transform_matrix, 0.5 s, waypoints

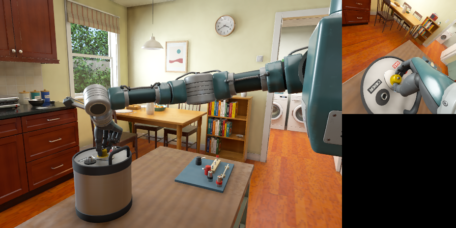R 694 -11 1035, 14 5 -99, 30 -95 0, 25, tips 14 27 124, 24 67 125, 6 66 126, -10 43 55, -22 42 50. Base. Camera 147 522 1310, 46 -87 -19, -88 -47 2
matrix: 0.944 0.300 0.137 0.694 0.296 -0.954 0.046 -0.011 0.145 -0.003 -0.989 1.035; gripper: 0.025; thumb: 0.014 0.027 0.124; index: 0.024 0.067 0.125; middle: 0.006 0.066 0.126; ring: -0.010 0.043 0.055; little: -0.022 0.042 0.050
base: 0.000 0.000 0.000

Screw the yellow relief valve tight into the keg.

matrix: 0.358 0.932 0.051 0.694 0.922 -0.361 0.138 -0.013 0.147 -0.003 -0.989 1.036; gripper: 0.030; thumb: 0.014 0.025 0.124; index: 0.024 0.068 0.125; middle: 0.006 0.069 0.126; ring: -0.010 0.041 0.061; little: -0.022 0.041 0.053
